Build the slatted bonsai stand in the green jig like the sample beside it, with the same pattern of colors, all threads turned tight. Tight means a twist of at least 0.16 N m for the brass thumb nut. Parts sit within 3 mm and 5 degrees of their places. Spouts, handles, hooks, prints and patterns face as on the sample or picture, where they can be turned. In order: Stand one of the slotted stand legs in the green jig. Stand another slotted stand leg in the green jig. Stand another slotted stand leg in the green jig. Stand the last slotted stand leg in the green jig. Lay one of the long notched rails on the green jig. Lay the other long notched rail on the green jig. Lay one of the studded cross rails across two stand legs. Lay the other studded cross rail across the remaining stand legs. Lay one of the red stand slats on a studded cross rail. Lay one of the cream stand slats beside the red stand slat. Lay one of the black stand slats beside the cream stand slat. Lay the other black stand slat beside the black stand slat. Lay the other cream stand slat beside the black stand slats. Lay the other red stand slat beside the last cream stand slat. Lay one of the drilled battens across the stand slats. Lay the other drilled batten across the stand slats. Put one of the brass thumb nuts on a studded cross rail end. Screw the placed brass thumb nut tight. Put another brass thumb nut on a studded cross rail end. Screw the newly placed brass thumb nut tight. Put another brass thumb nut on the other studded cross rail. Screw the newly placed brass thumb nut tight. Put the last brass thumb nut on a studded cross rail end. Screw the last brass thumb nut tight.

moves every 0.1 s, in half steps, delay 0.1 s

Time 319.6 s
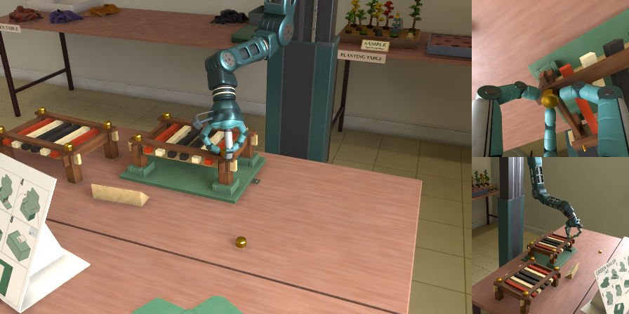C528 R489646539500600500465500594035t500473636i522513636m478513636e522577606

R497500499500396500500
R500500500500396500500
R500500500500396500500
R499498498502394499500
R499498498502396499500
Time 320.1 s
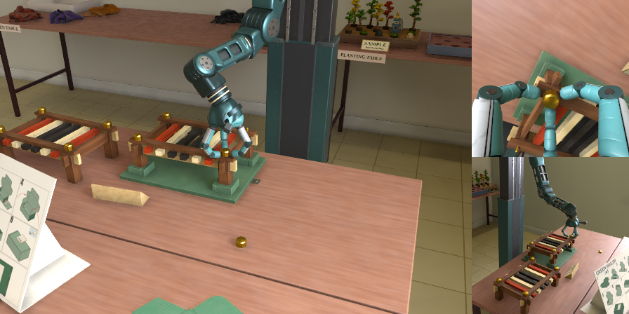C528 R488646539499600500402499522036t500474636i523513636m477513637e510569591

R499498498502396499500
R502500499500396500500
R502500499500396500500
R502500499500396500500
R502498499502396499500
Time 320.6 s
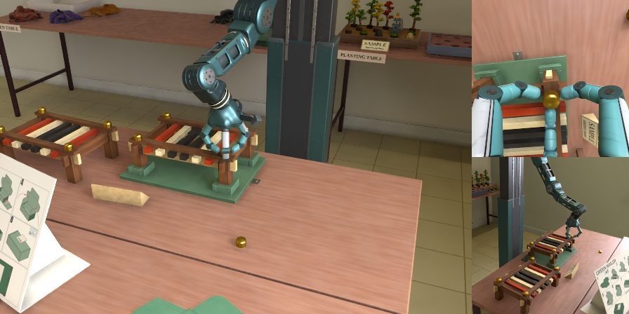C528 R488646539499600500428499431036t500474636i523513636m477513637e508560577

R502500499502396499500
R499500498500396500500
R500500500500396500500
R503498501500394500500
R503498501500394500500
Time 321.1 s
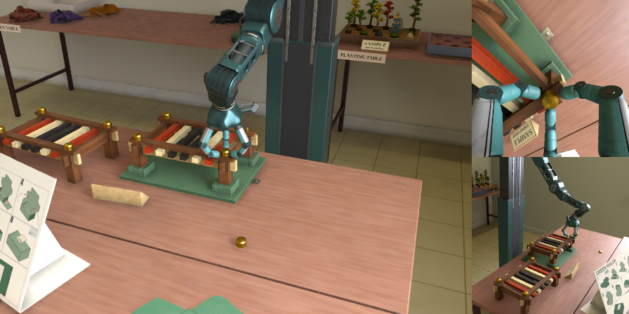C528 R488646539500600500508500400036t500474636i523513636m477513637e515563577

R501500502501396502500
R500502500501396502500
R501502502500396500500
R501500502500396500500
R501500502500396500500
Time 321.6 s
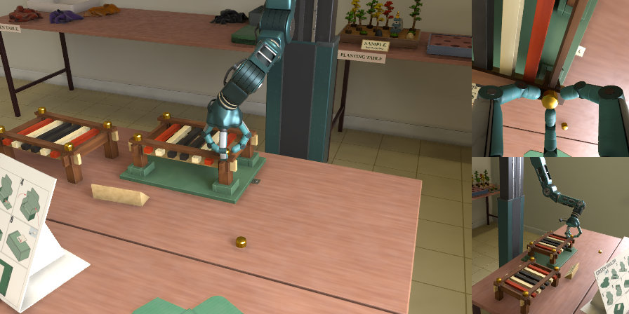C528 R488646539500600500592500461036t500474636i523513636m477513637e526574594

R501498502498424501500
R501500502498466501500
hold
R499502498500500500500
Rt500501500m501500500
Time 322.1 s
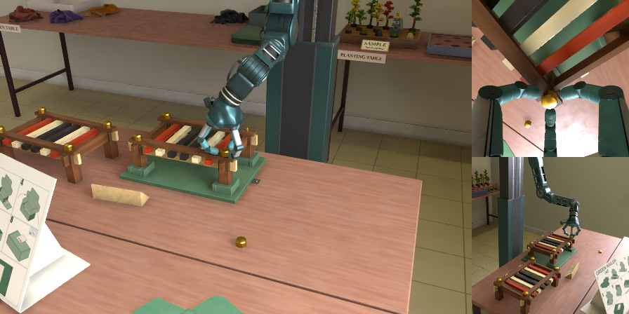C528 R489646539500600500600500504036t500474636i523513636m477513637e528577601

R500500500500502500500t500507500i495497501m506497500
R501498502500504500500t500512500i490494501m510494500
R501498502500506500500t500502500i497498500m502499499
R500500500500506500500t500500499i498499498m502499498
R500502500500532500500t500502497i497499496m505497495
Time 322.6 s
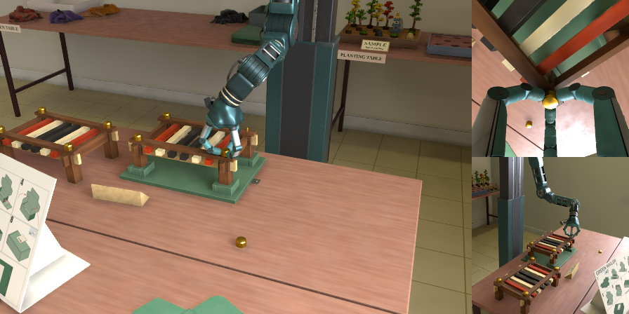C528 R489646539500600500600500502023t500480637i517510637m482510638e528577601

R499500498500572500500t500504496i495497495m507496495
R499500498500596500500t500503498i497498498m505497497
R499498498500604500500t500505498i496497498m506496497
R500498500500604500500i495497498m507496497
R500498500502604499500
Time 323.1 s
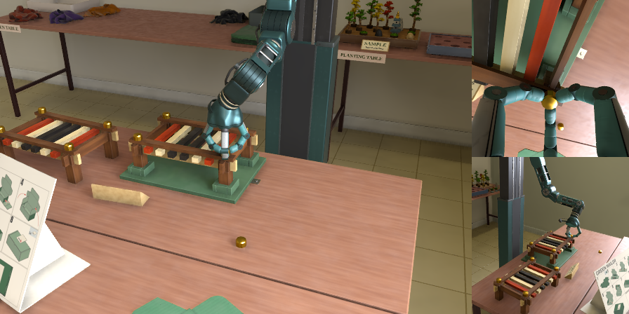C528 R489646539500600500580500441022t500480635i516509634m483510635e524572589

R500498500502604499500
R498500501500604500500m507496496
R498500501500604500500
R498498501500604500500
R499498503500606500500
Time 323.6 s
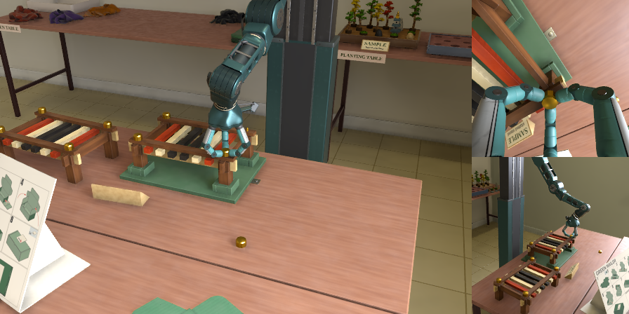C528 R489646539500600500496500400021t500481636i515509635m483510636e514561576

R499500503500606500500
R500500500500604500500
R500500500498604501500
R499500503498606501500
R499500503498604501500
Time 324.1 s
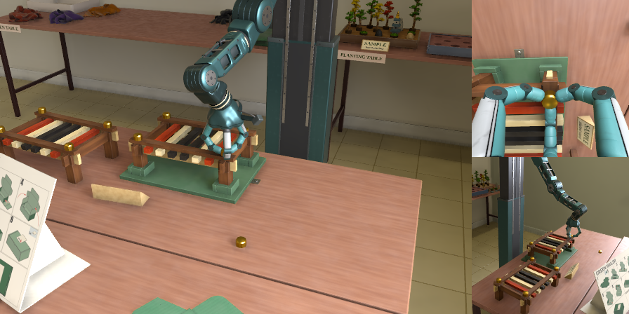C528 R489646539499600501414500449021t500481636i516509635m483510636e507562580

R501500502498604501500
R500500500498606501500
R500500500498606501500
R501500502498604501500
R501500502498604501500
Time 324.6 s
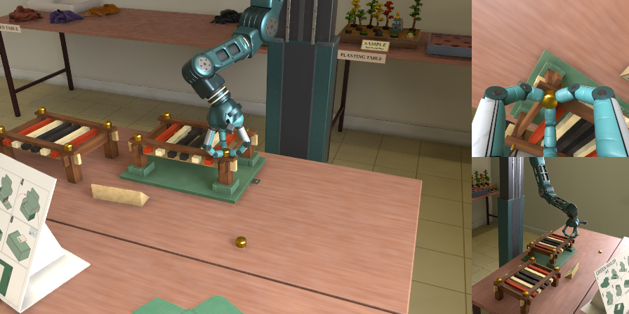C528 R488646539500600501410500543021t500481636i516509635m484510636e513572596

R500500500500606500500
R500500500501606502500
R502500499499604503500
R502500499499600503500
R500500500501592502500
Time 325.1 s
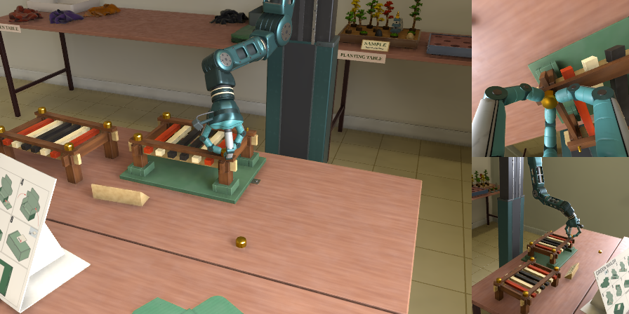C528 R489646539501600500496500600021t500481636i516509635m484509636e526579610

R500500500499576503500
R499500498499544503500
Ri496497497m506496496
Rt500503498i498498498m504497497
Rm504497497
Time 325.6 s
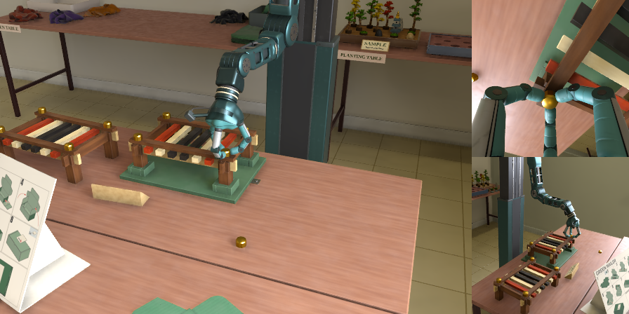C528 R489646539500600500540500592021t500481636i516509635m483510636e529579612

Rt500502499i499499499m503498498
R500500500500498500500t500501500i499499500m501499500
R500500500500496500500t500499500i501500500m499500500
R500500500500494500500t500498500
R500500500500484500500t500498500i502501500m498501500
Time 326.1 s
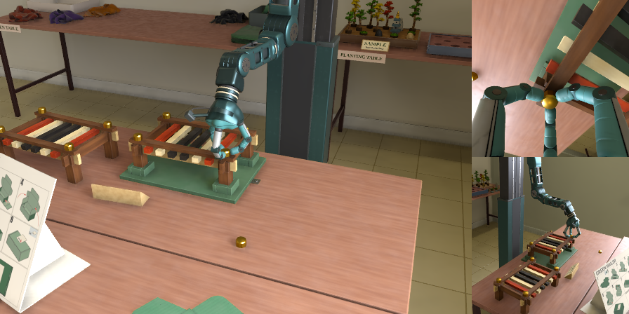C528 R489646539500600500537500593024t500479636i517510635m482510636e529579612

R500500500502454499500t500498500i502501500m498501500
R500500500502426499500t500495500i505503500m495503500
R500500500500410500500i505503501
R500500500498400501500
R500500500500396500500
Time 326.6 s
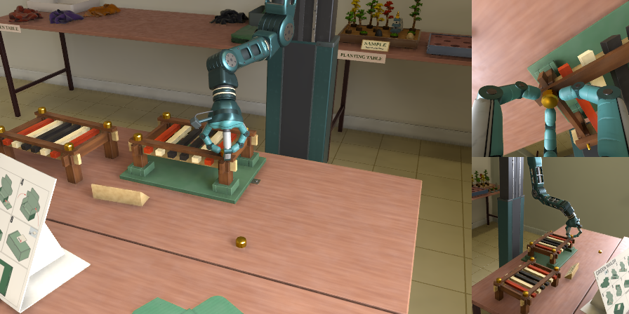C528 R489646539500600501471499596035t500474636i522513636m477513636e524578608

R497500499500394500500
R497498499499394498500
R499498498499396498500
R499500498500396500500
R500500500502396499500
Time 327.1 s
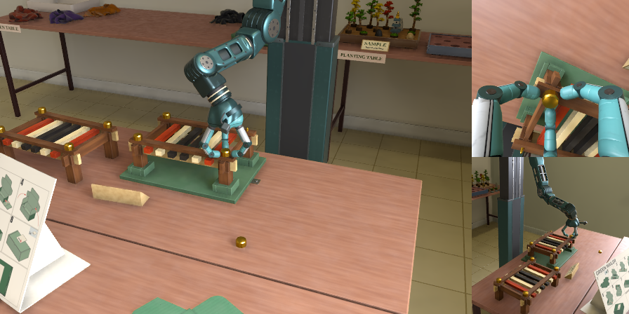C528 R488646539500600500404500528037t500473636i523513636m477513636e512571594

R500498500502396499500
R500498500500396500500
R502500499500396500500
R502500499500396500500
R499498498500396500500
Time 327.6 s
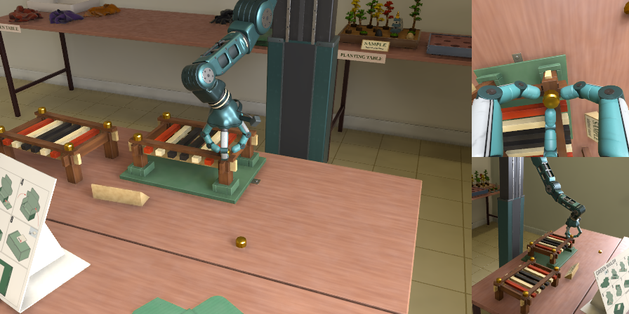C528 R488646539500600500423500436037t500473636i523513636m477513636e508561579

R499498498502396499500
R502500499502396499500
R502500499500396500500
R503500501500396500500
R501500502500396500500
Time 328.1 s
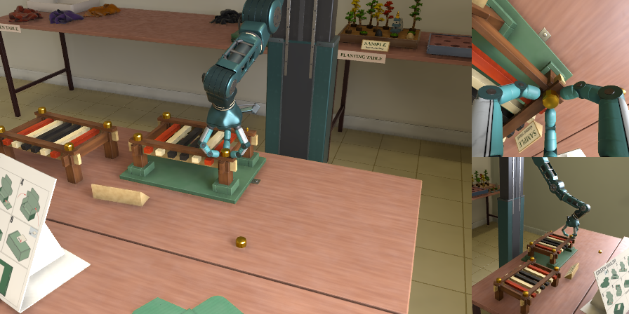C528 R489646539501600500501500400037t500473636i523513636m477513636e513561576

R500500500499396503500
R500500500499396503500
R501500502500396500500
R501500502502396499500
R501500502500398500500
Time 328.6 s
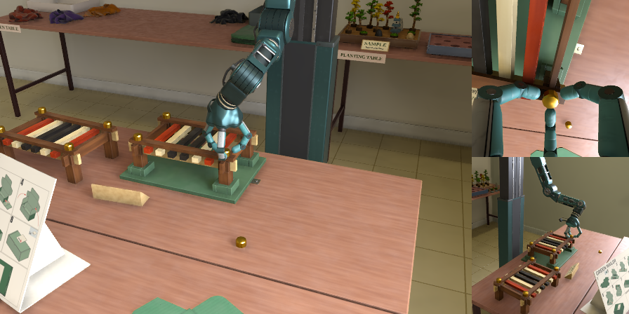C528 R488646539501600500589500454037t500473636i523513636m477513636e525573591

R503500501500400500500
R501500502499432503500
R500500500499472503500
R500500500
hold
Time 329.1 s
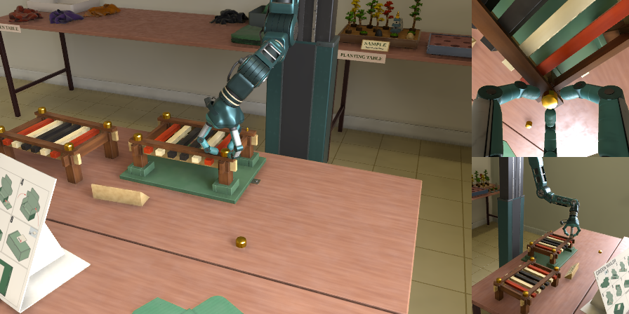C528 R489646539499600500600501503037t500473636i523513636m477513636e528577601

Rt500502500i499499500m501499500
R500500500499502498500t500508500i494497500m506496500
R501500502499504498500t500512500i490494500m510494500
R501500502500506500500t500500499i499499499m501499499
R500500500500510500500t500500498i498499497m502499497
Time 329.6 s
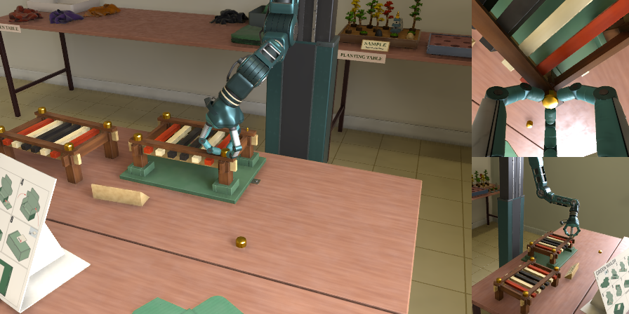C528 R488646539500600500600500501023t500481637i517510637m482510637e528577601

R500502500500540500500t500503497i496498496m505497495
R499500498500578500500t500503499i497498498m504498498
R500500500502598499500t500501500i499499500m502499499
R500500500502604499500t500501499i499499500m503498499
R500500500500604500500t500502499i498499499m504498498
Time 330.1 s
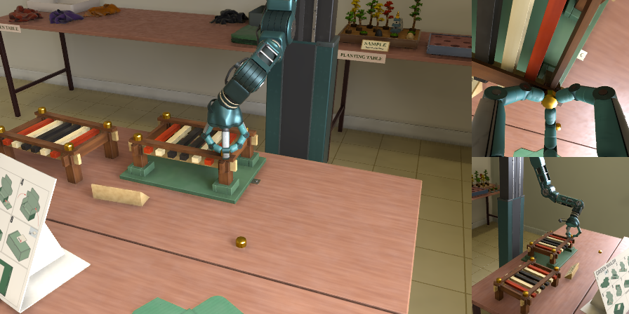C528 R489646539500600500583500444023t500480635i516509634m483510635e525573592

R500500500500604500500t500503498i497498498
R498500501500604500500i496498497m505497497
R498500501502604499500i496498498
R498500501502604499500
R498498501500604500500
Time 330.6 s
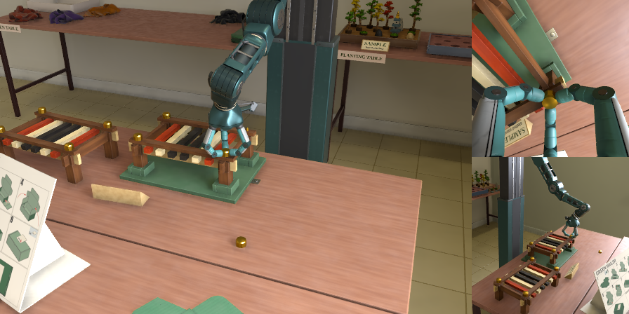C528 R489646539500600500490500400022t500480635i516509634m483510635e513561575

R498498501500604500500
R498500501500604500500
R498500501498604501500
R501500502498604501500
R501500502498604501500
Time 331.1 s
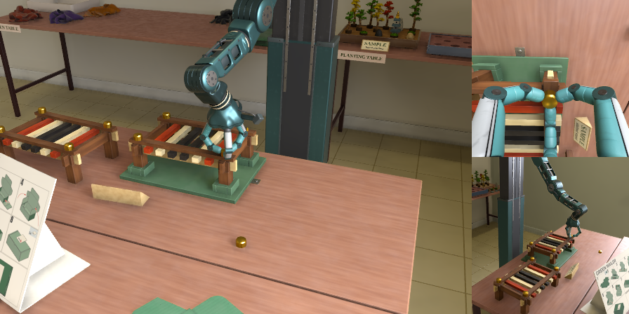C528 R489646539500600500412500453022t500480635i516509634m483510635e507562581

R501500502498604501500
R501500502498606501500
R500500500498606501500
R500500500498604501500
R501500502498604501500
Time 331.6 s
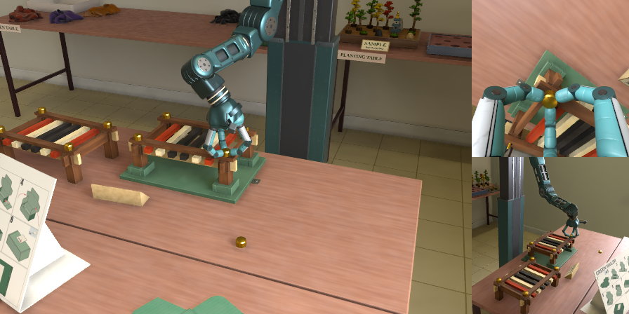C528 R488646539500600501407500538022t500480635i516509634m483510635e512571593

R501500502499606503500
R500502500499606503500
R500500500499604503500
R501500502499604503500
R500500500499600504500
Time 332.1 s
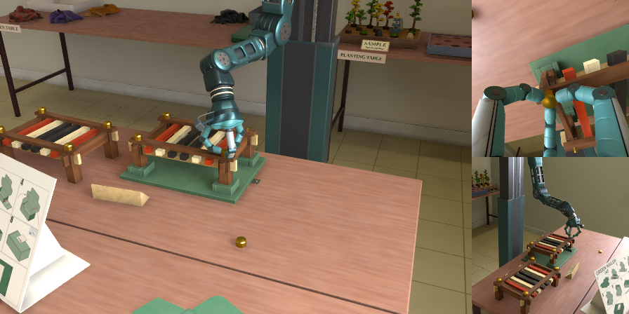C528 R489646539501600501480499598022t500480635i516509634m483510635e523578607

R500500500499592504500
R499500498499572504500
R499500498499536503500
R499498498499510503500
hold
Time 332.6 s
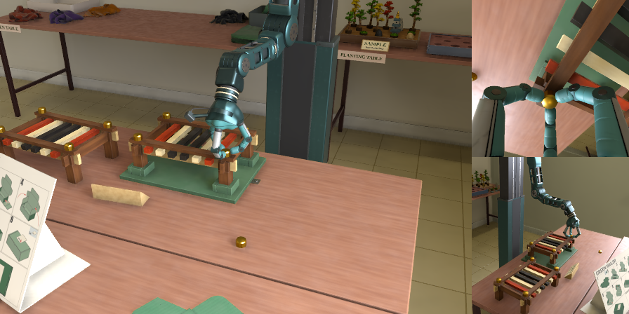C528 R489646539501600500540499592022t500480635i516509634m483510635e529579611

Rt500502499i498498498m503498498
Rt500501500i499499499m502499499
R500500500501496502500t500501500i499500500m501500500
R500500500500494500500t500499500i501500500m499500500
R500500500500494500500t500498500i501501500m499501500
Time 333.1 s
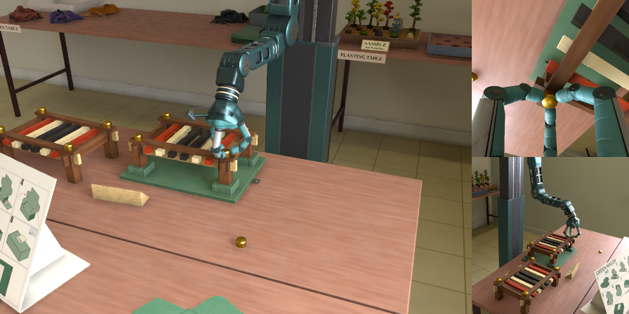C528 R489646539500600500538500592023t500480635i516509634m483510635e529579611

R500500500500480500500t500497500i502501500m498501500
R500500500500448500500t500497500i502501500m498501500
R500500500500422500500t500497500i503502500m497502500
R498500501500408500500t500497500i504502501
R498500501500400500500t500498501m498501501
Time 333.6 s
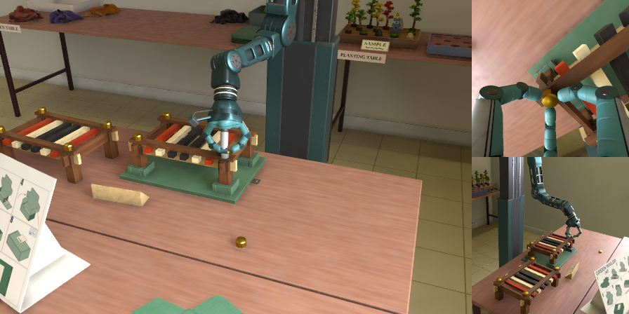C528 R489646539500600501495499600030t500476635i519511634m480512635e527579610

R497500499500396500500i503501501m498501501
R499500498500394500500i502501501
R499498498499396498500
R499498498499396498500
R499500498500398500500
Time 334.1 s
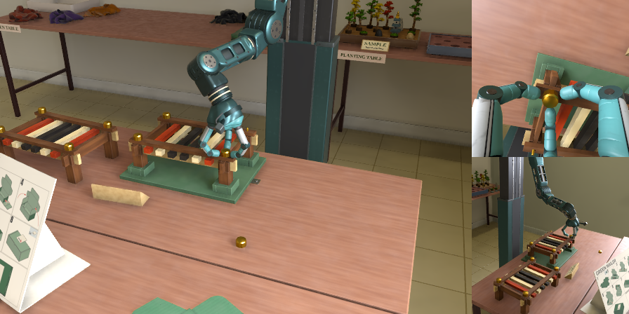C528 R489646539500600500410500544036t500474636i523513636m478513636e514572597

R500500500502398499500
R500498500502396499500
R500498500500396500500
R502500499500398500500
R501500497500398500500
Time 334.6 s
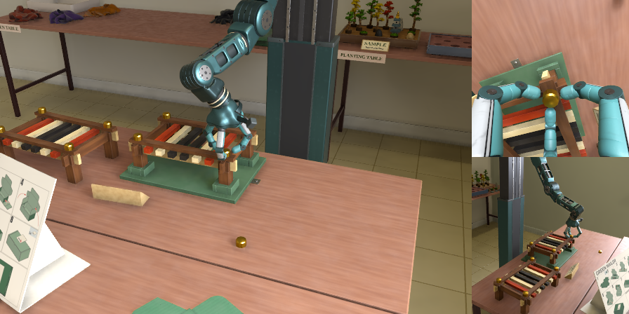C528 R489646539500600500413500450036t500474636i523513636m478513636e507563581

R499498498500396500500
R500498500500396500500
R502500499500396500500
R502500499501398502500
R500500500501398502500
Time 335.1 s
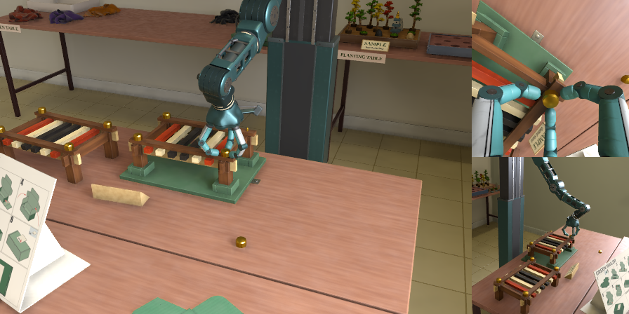C528 R488646539500600499483499401036t500474636i523513636m478513636e511560576

R501500502502396499500
R502500499500396500500
R502500499500398500500
R501500502501398502500
R501500502500396500500
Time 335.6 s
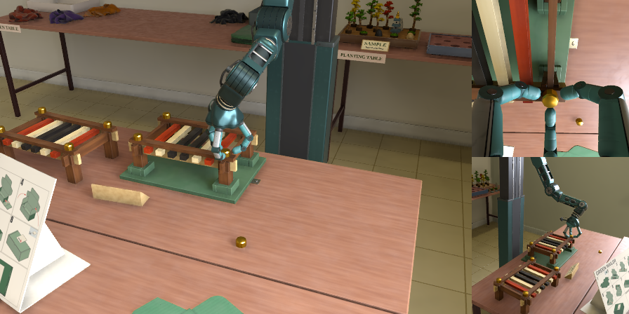C528 R489646539500600500578500437036t500474636i523513636m478513636e524571588

R501500502500396500500
R501500502498404501500
R501500502498440501500
hold
hold
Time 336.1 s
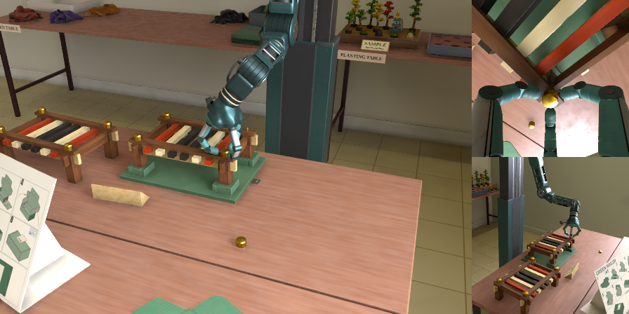C528 R489646539500600500600500499036t500474636i523513636m478513636e528576600

hold
R500500500500502500500t500503500i498499500m502499500
R500500500500504500500t500506500i496498500m504498500
R500500500500506500500
R500500500500514500500i496498500m504498500
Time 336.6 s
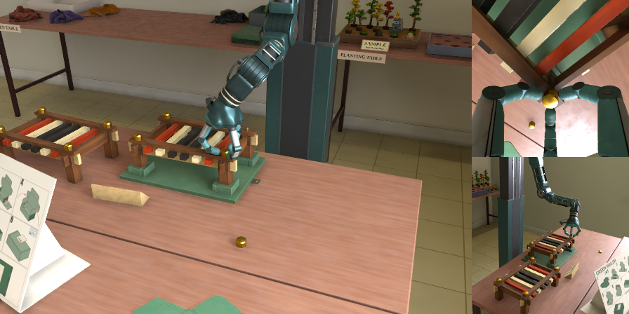C528 R489646539500600500600500496028t500479636i520511636m480511636e528576600

R500500500500546500500t500503500i496498500m504498500
R500500500500582500500m504498500
R500500500502600499500t500498500i496498500m499500500
R500500500502602499500t500503498i495497497m505497497
R500500500500602500500t500511492i485491488m516491488
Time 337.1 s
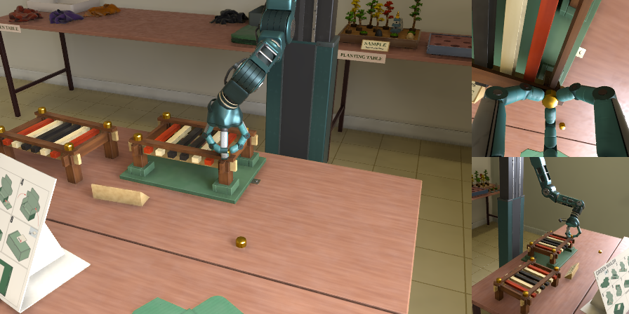C528 R489646539500600500573500431023t500479636i516509636m482510636e523571587

R497500499500602500500t500519487i478487480m524486479
R497498499502604499500t500520485i477487478m525485476
R498498501502604499500m525485477
R498498501500602500500
R498498501500602500500
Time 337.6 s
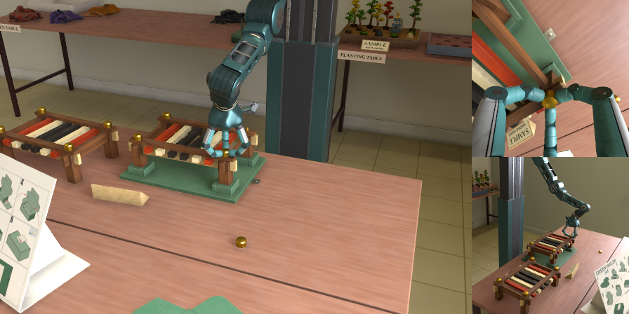C528 R489646539500600500494500400021t500481636i515509635m483510636e515562576

R498498501500604500500
R498500501498604501500
R499500503498602501500
R501500502497604499500
R500500500497604499500
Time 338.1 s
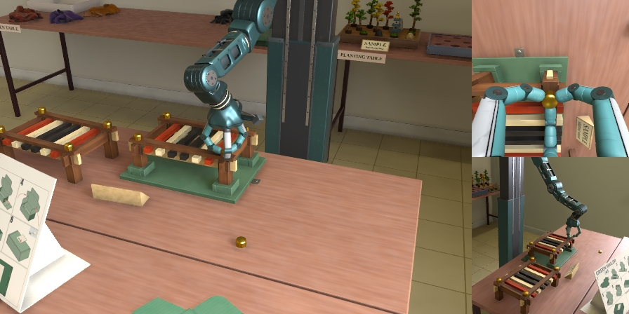C528 R488646539499600501415500447021t500481636i515509635m483510636e507561579

R501500502498604501500
R501500502498606501500
R501502502498608501500
R501502502498606501500
R501504502498606501500
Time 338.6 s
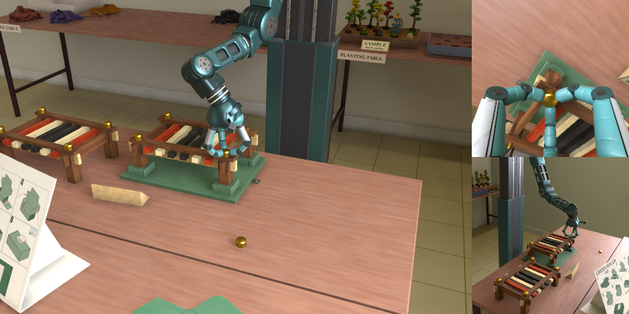C528 R488646539500600501408500539021t500481636i516509635m484509636e512571594

R501504502498606501500
R503506501501608502500
R503506501501608502500
R503508501499606503500
R501508502499602503500
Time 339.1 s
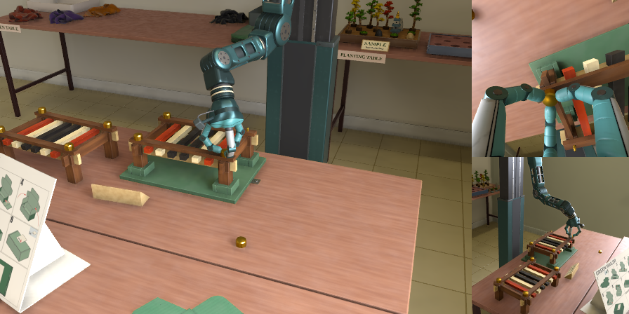C528 R488645539501600501480499598021t500481636i516509636m484509636e523578607

R501508502499596503500
R500508500499566503500
R500508500499530503500
hold
hold
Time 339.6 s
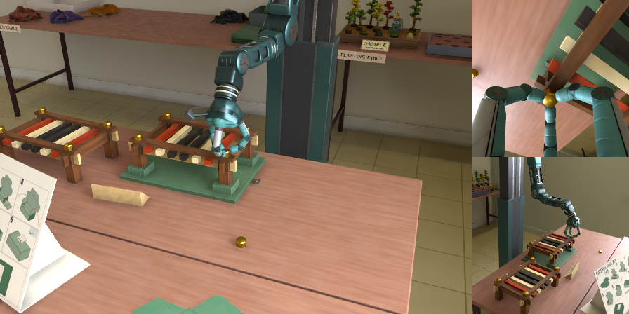C528 R488645539501600499535500594021t500481636i516509636m484509636e528579611

R499500498500500500500
hold
R499502498
hold
hold
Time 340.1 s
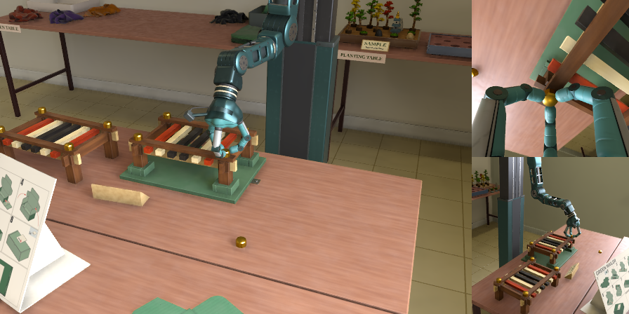C528 R488645539501600500534500594021t500481636i516509636m484509636e528579611

R500500500500500500500
hold
hold
hold
R500500500500500500500i476485477m524485477
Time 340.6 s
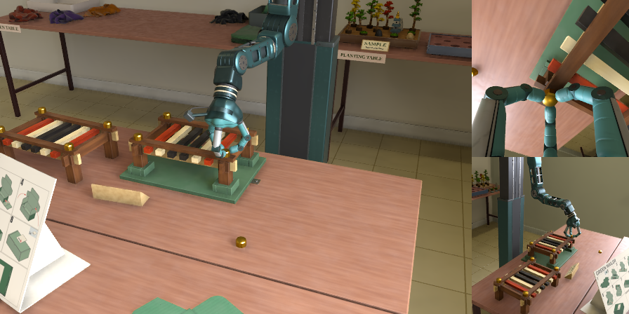C528 R488645539502600500534500594021t500481636i516509636m484509636e528579611

Ri476485477m523485477
Ri476485477m523485477
Ri476485477m523485477
Rt500514490i482489485m518488485
Rt500504497i494496496m506496496
Rt500499500i500500501m499500500
Rt500498500i501501500
Rt500497500i502501500m498501500
Rt500497500i503501500m497501500
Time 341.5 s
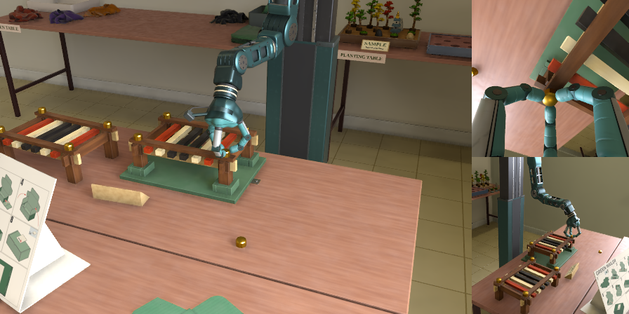C528 R488645539502600500534500594022t500480636i516509636m483510636e528579611

Rt500494500i506503500m494503500
hold
hold
hold
hold
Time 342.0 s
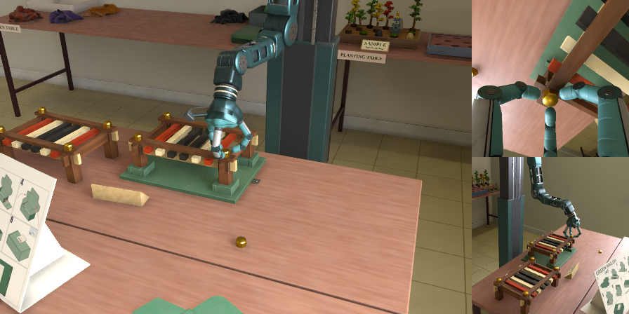C528 R488645539502600500534500594036t500473636i523513636m477513636e528579611

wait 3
R503478501501502504500t500499500i501501500m499501500
R504458501501494504500
R506464500501466502500
R510480499500438500500
R511490494500424500500
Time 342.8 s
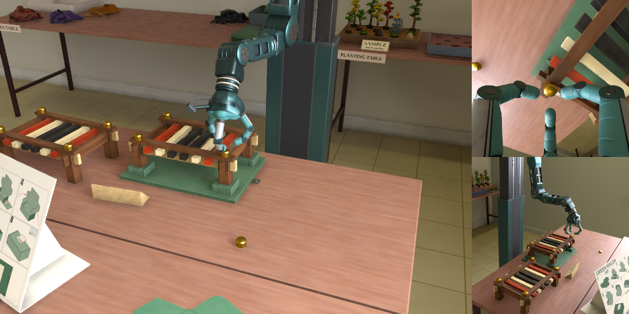C528 R489639539500600500524500597038t500472636i524514636m476514636e529579612

R511496494500422500500
R511498496499422498500
R511498494499422498500
R511500494500420500500
R511500496500422500500
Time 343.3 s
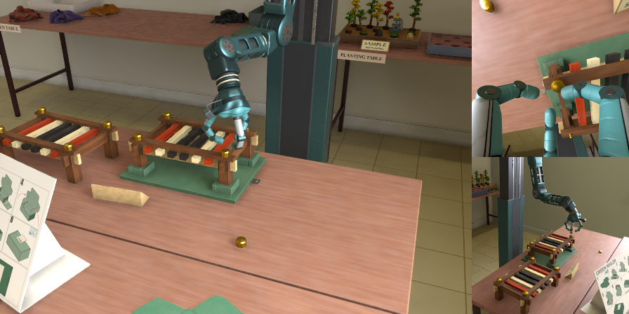C528 R493638538500600500454500589038t500472636i524514636m476514636e524578607

R513500496497422503500
R513500496494422506500
R512500498487424511500
R512500498482426515500
R515500499479428520500
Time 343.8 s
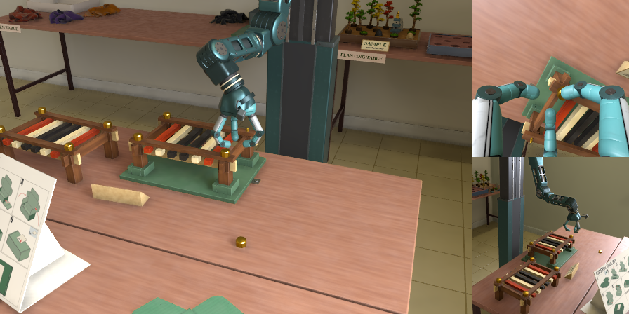C528 R496638537495599491404498528038t500472636i524514636m476514636e520576601

R513500500477430525500
R512500498480430528500
R512500498486430528500
R513502496492428528500
R513502496497428530500
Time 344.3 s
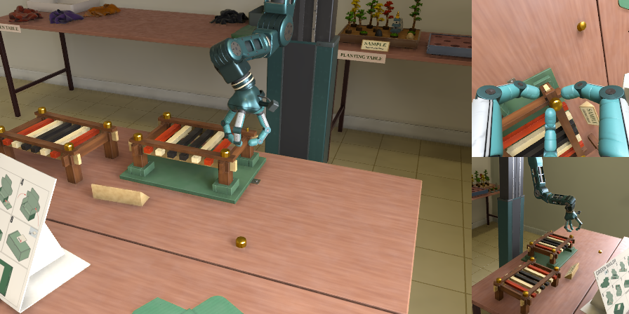C528 R500638536486594468410475464038t500472636i524514636m476514636e525578605

R513500496504428530500
R513500496508428529500
R513500496510428528500
R513500496511428528500
R513498496511428528500
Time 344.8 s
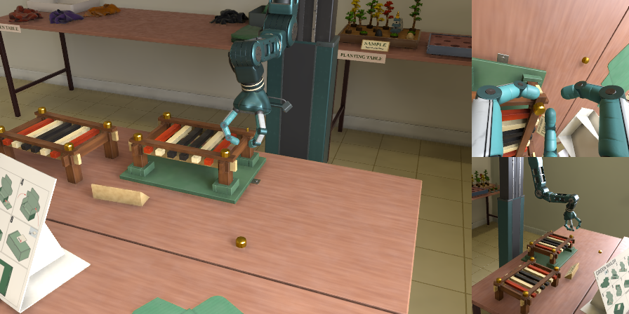C528 R503638535485591462456459420038t500472636i524514636m476514636e528578604

R513500496511428528500
R511500496513428527500
R511500496515428525500
R513500494518428521500
R513500494522430520500
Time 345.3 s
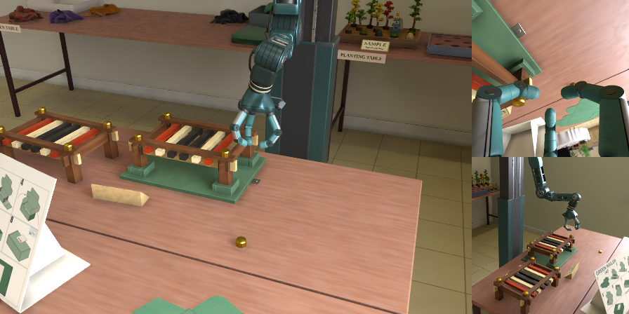C528 R506638533489593464534470411038t500472636i524514636m476514636e533578603

R511500494527430516500
R511498494531430511500
R513498494534430506500
R513500494534430501500
R511500494530428501500
